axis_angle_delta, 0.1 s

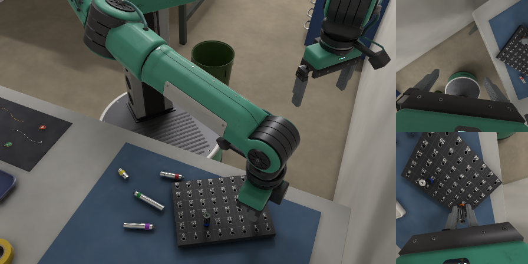R 812 -88 54, 0 0 -100, -54 84 0, 20. L 680 137 179, 0 0 -100, 0 -100 0, 110. Camera 1106 -371 729, -59 30 -75, 44 90 1

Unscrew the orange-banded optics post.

right position: 0.1 -0.1 0.0; rotation: 0.00 0.00 -1.00 30.0
left position: 0.0 0.0 0.0; rotation: 0.36 0.32 0.87 0.1
